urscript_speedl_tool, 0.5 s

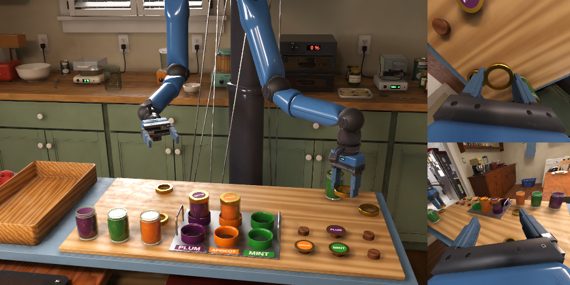R -184 547 1464, 36 17 -92, -93 0 -36, 86. L 394 642 1262, 0 100 -1, -60 1 80, 59. Base. Camera 731, -1 36 93, 100 2 0

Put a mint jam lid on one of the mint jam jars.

speedl(in_tool([0.000, 0.000, 0.000, 0.00, 0.00, 0.00]), a=5) # right
rq_move(22) # right
speedl(in_tool([-0.054, 0.079, -0.110, 0.01, 0.01, -1.26]), a=5) # left
rq_move(120) # left
set_base([0.000, 0.000, 0.000])
